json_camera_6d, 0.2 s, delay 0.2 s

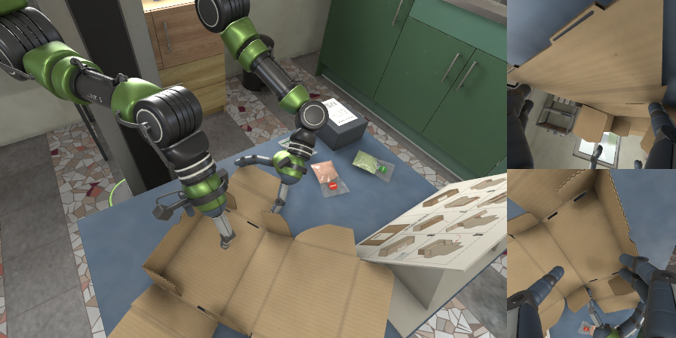R -86 108 562, -4 63 77, -66 -60 46, 80, tips 0 -49 145, 12 48 147, -12 48 146. L -3 57 748, -78 56 29, 42 80 -42, 126, tips 0 89 137, 12 -88 138, -12 -88 138. Base. Camera 640, 3 -64 -77
{"right": {"position": [-0.086, 0.108, 0.562], "rotation": [-0.753, 0.490, -0.439, -0.657, -0.601, 0.456], "gripper": 0.080, "thumb": [0.000, -0.049, 0.145], "index": [0.012, 0.048, 0.147], "middle": [-0.012, 0.048, 0.146]}, "left": {"position": [-0.003, 0.057, 0.748], "rotation": [0.469, 0.207, 0.859, 0.418, 0.805, -0.422], "gripper": 0.126, "thumb": [0.000, 0.089, 0.137], "index": [0.012, -0.088, 0.138], "middle": [-0.012, -0.088, 0.138]}, "base": [0.000, 0.000, 0.000]}

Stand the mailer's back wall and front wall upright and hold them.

{"right": {"position": [-0.083, 0.168, 0.619], "rotation": [-0.747, 0.494, -0.445, -0.664, -0.590, 0.461], "gripper": 0.080, "thumb": [0.000, -0.049, 0.145], "index": [0.012, 0.048, 0.146], "middle": [-0.012, 0.048, 0.146]}, "left": {"position": [-0.003, 0.057, 0.748], "rotation": [0.468, 0.207, 0.859, 0.418, 0.805, -0.422], "gripper": 0.126, "thumb": [0.000, 0.089, 0.137], "index": [0.012, -0.089, 0.138], "middle": [-0.012, -0.088, 0.138]}, "base": [0.000, 0.000, 0.000]}
